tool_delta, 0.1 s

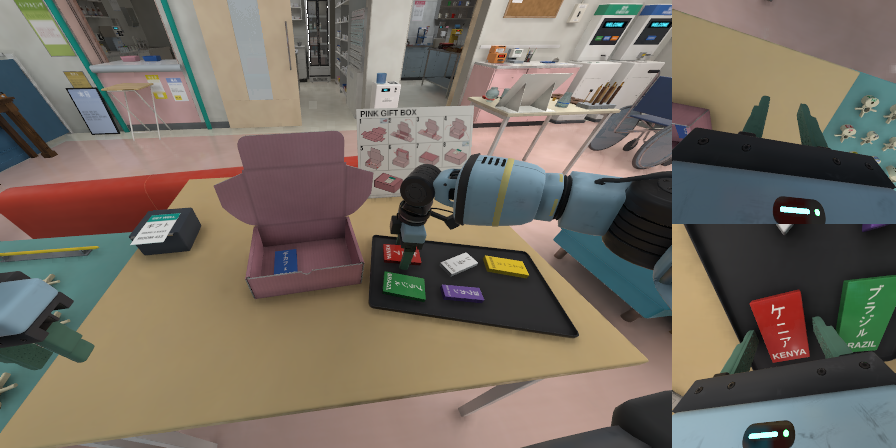R 177 453 401, 0 100 1, -11 1 -99, 77. L -354 313 105, 1 100 0, -99 1 -16, 40. Base. Head -9 41. Camera 1252, 0 66 75, 100 0 0

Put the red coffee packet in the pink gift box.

R500500500500500500497 B500500500
